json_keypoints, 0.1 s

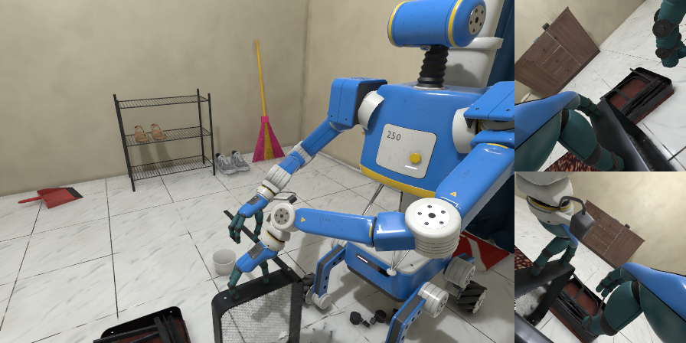R 536 -233 421, 28 14 -95, 96 -5 28, 49, tips 15 15 124, 21 79 126, 4 79 125. L 613 -100 375, -1 0 -100, -99 14 1, 80, tips 15 1 124, 21 -94 125, 4 -94 125. Base. Camera 956 411 983, -54 -74 -40, -81 59 0
{"right": {"points": [502.2, -249.6, 535.2, 503.0, -231.3, 411.7, 569.5, -234.8, 431.0], "thumb": [15.3, 14.6, 124.3], "index": [20.9, 78.9, 125.7], "middle": [4.3, 79.1, 125.4]}, "left": {"points": [613.7, -99.1, 495.2, 563.6, -92.6, 375.5, 662.5, -106.5, 375.0], "thumb": [15.0, 0.9, 124.4], "index": [20.8, -93.9, 125.1], "middle": [3.9, -94.0, 125.2]}, "base": [0.0, 0.0, 0.000]}

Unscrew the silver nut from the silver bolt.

{"right": {"points": [489.9, -253.2, 541.9, 470.5, -244.1, 418.8, 539.6, -247.7, 427.4], "thumb": [15.5, 14.3, 124.4], "index": [20.9, 79.0, 125.7], "middle": [4.3, 78.7, 125.6]}, "left": {"points": [613.2, -99.0, 488.7, 563.4, -92.4, 368.9, 662.0, -106.3, 368.5], "thumb": [15.1, 0.3, 124.3], "index": [20.7, -94.1, 125.1], "middle": [3.9, -93.9, 125.1]}, "base": [-0.1, 0.1, 0.000]}
